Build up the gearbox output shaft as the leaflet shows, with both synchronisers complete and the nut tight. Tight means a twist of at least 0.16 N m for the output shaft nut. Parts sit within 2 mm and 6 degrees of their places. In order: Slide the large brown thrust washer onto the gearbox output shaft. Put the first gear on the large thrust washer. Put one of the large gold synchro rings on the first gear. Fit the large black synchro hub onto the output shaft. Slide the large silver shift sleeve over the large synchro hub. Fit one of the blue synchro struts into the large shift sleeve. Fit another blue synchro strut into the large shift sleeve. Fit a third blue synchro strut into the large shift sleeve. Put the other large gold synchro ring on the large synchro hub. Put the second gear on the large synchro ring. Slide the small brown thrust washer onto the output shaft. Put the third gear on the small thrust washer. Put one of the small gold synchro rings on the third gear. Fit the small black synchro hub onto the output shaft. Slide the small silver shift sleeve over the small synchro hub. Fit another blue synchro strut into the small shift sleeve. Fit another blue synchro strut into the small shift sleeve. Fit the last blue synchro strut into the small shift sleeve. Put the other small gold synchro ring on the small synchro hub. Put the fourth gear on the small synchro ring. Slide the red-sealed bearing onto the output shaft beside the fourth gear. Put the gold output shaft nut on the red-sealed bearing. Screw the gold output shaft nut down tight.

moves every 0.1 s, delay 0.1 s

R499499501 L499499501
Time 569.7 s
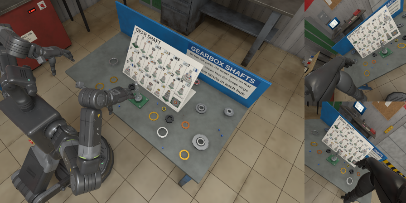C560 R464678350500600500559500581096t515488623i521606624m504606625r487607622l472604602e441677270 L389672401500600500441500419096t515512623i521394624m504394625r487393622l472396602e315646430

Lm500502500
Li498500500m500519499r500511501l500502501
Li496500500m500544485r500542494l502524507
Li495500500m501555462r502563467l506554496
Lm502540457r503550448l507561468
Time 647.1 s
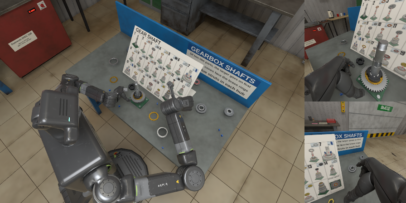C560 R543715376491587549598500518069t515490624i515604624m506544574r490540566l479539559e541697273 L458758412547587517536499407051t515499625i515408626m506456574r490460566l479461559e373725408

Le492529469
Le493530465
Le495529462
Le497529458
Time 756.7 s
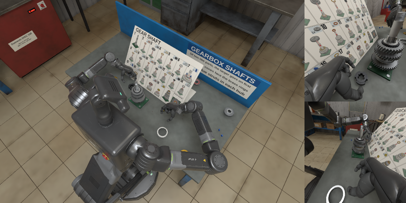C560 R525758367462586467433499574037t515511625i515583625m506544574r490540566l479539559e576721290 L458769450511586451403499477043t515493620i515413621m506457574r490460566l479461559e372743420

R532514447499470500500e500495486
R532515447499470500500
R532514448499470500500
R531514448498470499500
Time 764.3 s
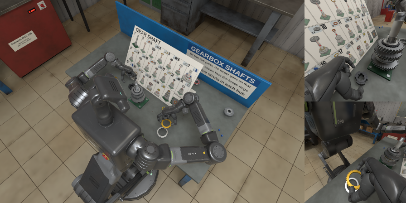C560 R519747360484586451404500529035t515513612i515581612m506545563r489542556l478541551e575719308 L458769450511586451403499477043t515493620i515413621m506457574r490460566l479461559e372743421

R468468543500510500500
R467467544501510500500
R467467544501510500500
R467468544501509500500e486481543
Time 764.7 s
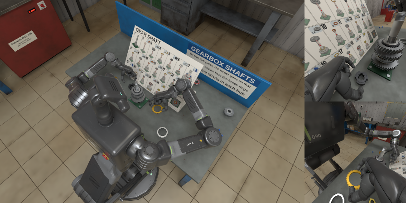C560 R505734378478586453409500542035t515513612i515581612m506545563r489542556l478541551e571714326 L458769450511586451403499477043t515493620i515413621m506457574r490460566l479461559e372743421

R467469544501510500500e484478541
R467470544501510500500e481479540
R465476545500510500500e477482540
R465483546500509500500e473485539
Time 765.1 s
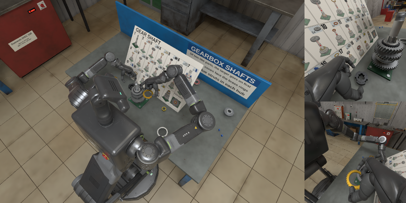C560 R491722397472586456415500553035t515513612i515581612m506545563r489542556l478541551e563706343 L458769450511586451403499477043t515493620i515413621m506457574r490460566l479461559e372743421

R466490545501509500500e471487537
R468496542501508500500e472491531
R475505533501507500500
R482511523501505500500
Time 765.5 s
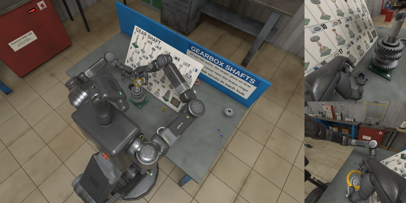C560 R477721414468586459422500562035t515513612i515581612m506545563r489542556l478541551e552702356 L458769450511586451403499477043t515493620i515413621m506457574r490460566l479461559e372743420

R491514512
R497514504
R501510500
hold
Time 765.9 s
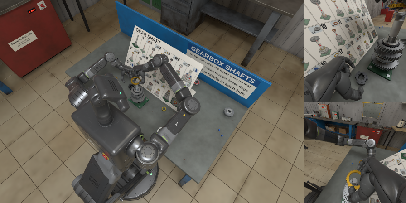C560 R475726417467586460423500564035t515513612i515581612m506545563r489542556l478541551e549705358 L458769450511586451403499477043t515493620i515413621m506457574r490460566l479461559e372743421

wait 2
L500499499
hold
R500498497
hold
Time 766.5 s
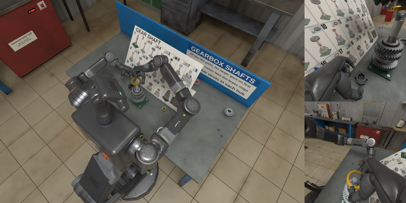C560 R475726417467586461423500564035t515513612i515581612m506545563r489542556l478541551e549705358 L458769451511586451403499477043t515493620i515413621m506457574r490460566l479461559e372743421

hold
hold
R500501498
R499505498
R499512498
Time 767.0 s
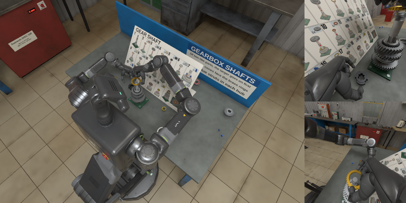C560 R475727417467586461423500564035t515513612i515581612m506545563r489542556l478541551e550706357 L458769451511586451403499477043t515493620i515413621m506457574r490460566l479461559e372743421

R500518498
R500526498
R500531498e500515496
R500532498e499515497
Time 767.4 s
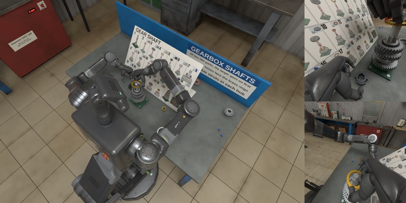C560 R475737417467586460423500564035t515513612i515581612m506545563r489542556l478541551e550711356 L458769451511586451403499477043t515493620i515413621m506457574r490460566l479461559e372743421

R501528499e499514497
R500521499e498512498
R500514499e498508499
R500508499e499505499
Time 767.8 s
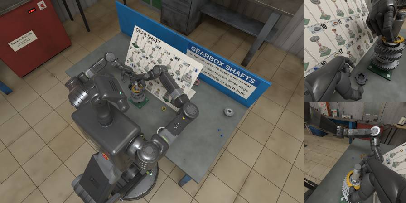C560 R475747417467586461423500564035t515513612i515581612m506545563r489542556l478541551e549716355 L458769451511586451403500477043t515493620i515413621m506457574r490460566l479461559e372743420

R500506498t500507499i501492499e499503500
R500503499t500502500i500497500
R500501499t500499501i500501501
Rt500498502i500502502
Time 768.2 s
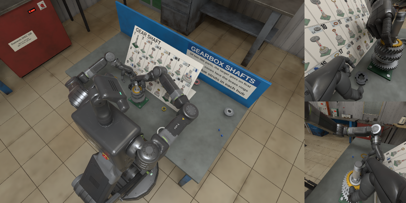C560 R475749417467586461423500564035t515513612i515581612m506545563r489542556l478541551e549717355 L458769450511586451403499477043t515493620i515413621m506457574r490460566l479461559e372743420

Rt500498504i500503504
Ri500502503
Rt499499502
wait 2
Rt499501500 Lt500501500i500499500
Ri500499500 Lt500505502i499495502
Lt501510504i500488504
Lt500515503i500488503
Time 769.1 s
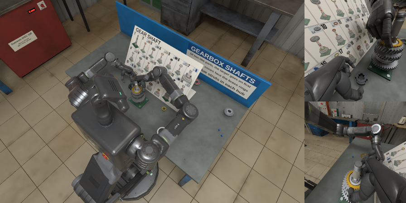C560 R475749417467586461423500564040t515509616i515584616m506545563r489542556l478541551e549717355 L458769450511586451403499477049t516496621i515409623m506457574r490460566l479461559e372743420

Lt501513501i501489500
Rt500502500 Lt499508499
Li500496499
hold
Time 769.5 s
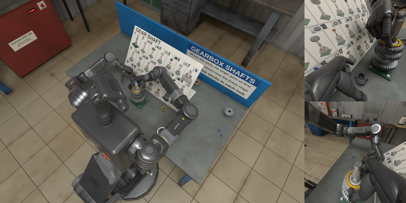C560 R475749417467586461423500564040t515509616i515584616m506545563r489542556l478541551e549717355 L458769450511586451403499477070t516511623i515395624m506457574r490460566l479461559e372743420

Ri500499500 Lt500501500
hold
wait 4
R503493501 L500498499501499499500t500489502i500512502
R506488505500501500500 Lt500484502i500517502
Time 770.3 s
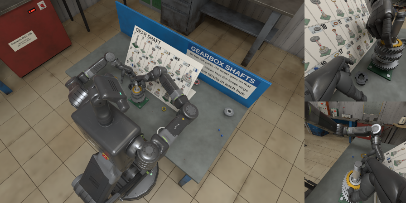C560 R475748417467586461423500564039t515510616i515584616m506545563r489542556l478541551e549717355 L458769451512587451403500477068t515510623i515397624m506457574r490460566l479461559e372743420

R513487514i500499500 L500498499t500485501i500516501
R520491521t500500499i500501500m500499505r500500503l500500503 Lt500499500i500501500
R525491523t500499499m500499506r500499504l500499503 Lt500494500i500506500m500500499r500500499l500500499
R527489518m500500506r501498507l501498506 Lt500496500i500502500m501500500r500500501l500500501
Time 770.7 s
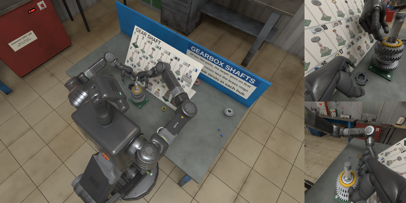C560 R482744425467586461424500565038t515511615i515584616m506544567r490542559l478541553e546714358 L458769451512587452403501476050t515498625i515410626m506457574r490460565l479461559e372743420

R525484502t500499500m500500506r500499504l501499503 Lt500494500i500506500m500500499r500499500l500499500
R524482486m500500505r500500503l500500503e517491488 Lt500501500i500499500m500500501r500500501l500500501
R523490474m500500504r500500502l500500502e525497478 Lt500499500i500502500
R523503467m500500502r500500502e527506472 Lt499500500i500499500
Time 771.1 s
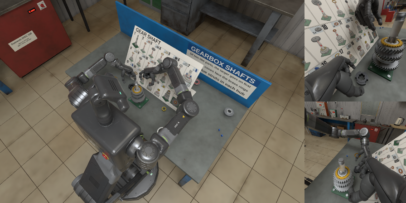C560 R492739422467586461424500565039t515510615i515584616m506544573r490541563l478540557e552711354 L458769451512587452403501476044t515494625i515414626m506457574r490460566l479461560e372743420

R525519462r500500502e528516466 Li500499500
R528528459r500500502l501500501e527520461
R529532458e525520458
R529532458r500499501e521518457
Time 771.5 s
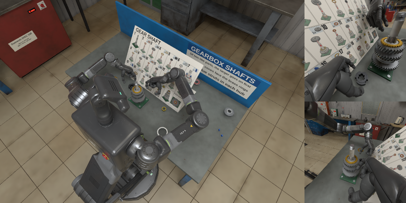C560 R503749407467586461424500565039t515510615i515584616m506544574r490541566l479540559e563718339 L458769451512587452403501476044t515494625i515413626m506457575r490460566l478461560e372743420

R525528463e516515462
R521523469e512512468
R515516478e508508478
R510511485e505505485
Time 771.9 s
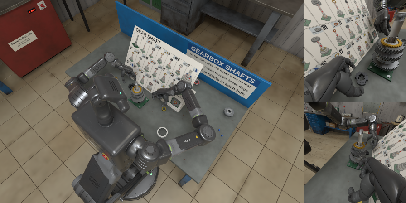C560 R512759395467586461424500565039t515510615i515584616m506544574r490540566l479540559e569723326 L458769450512587452403500476044t515494625i515413626m506457575r490460566l478461560e372743420

R505504492
hold
R500499498
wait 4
L500498498
hold
hold
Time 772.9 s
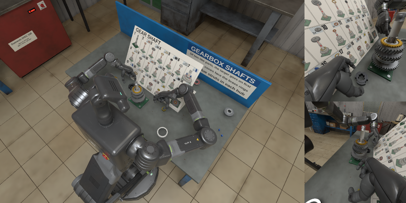C560 R513760393467586461424500565039t515510615i515584616m506544574r490540566l479540559e569723324 L458769450512587452403501476044t515494625i515413626m506457575r490460566l478461560e372743420

hold
L503503495500499500500
L506508491
L508515489
L509518489500499500500
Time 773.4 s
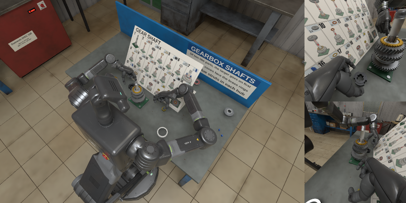C560 R513760393467586461424500565039t515510615i515584616m506544574r490540566l479540559e569723324 L460772448513587452403500475044t515494625i515413626m506457575r490460566l478461560e372745419

L506517491
L503514495
L500510498
L500507499
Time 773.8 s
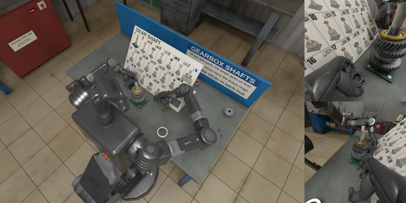C560 R513760393467586461424500565039t515510615i515584616m506544574r490540566l479540559e569723324 L462779446513586451403500475044t515494625i515413626m506457575r490460566l478461560e373748417

hold
hold
hold
Lt500497500i500505500
Lt500491500i500510500
